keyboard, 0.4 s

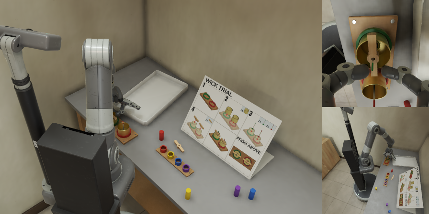R -219 1277 1311, 10 99 -12, 79 0 61, 19, tips 0 -22 158, 30 116 165, 0 20 160, -30 123 158. Base. Camera 1339, 0 68 74, 100 -1 0

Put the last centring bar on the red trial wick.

> r7 index 0 5 -4
